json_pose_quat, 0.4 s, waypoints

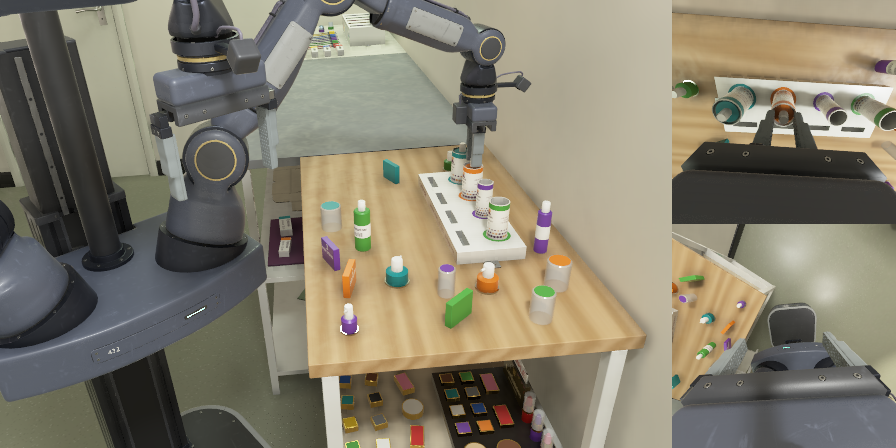R 373 56 310, 0 0 -100, 0 -100 0, 110. L 262 668 113, 0 0 -100, 79 -61 0, 27. Base. Camera 925 -224 564, -69 54 -48, 64 76 -5
{"right": {"position": [0.373, 0.056, 0.310], "rotation": [0.001, 1.000, 0.000, -0.001], "gripper": 0.110}, "left": {"position": [0.262, 0.668, 0.113], "rotation": [0.002, 0.897, 0.441, 0.001], "gripper": 0.027}, "base": [0.000, 0.000, 0.000]}

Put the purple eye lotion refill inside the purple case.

{"right": {"rotation": [0.000, 1.000, 0.000, -0.001]}, "left": {"position": [0.285, 0.661, 0.142], "rotation": [0.002, 0.918, 0.397, 0.000], "gripper": 0.030}}
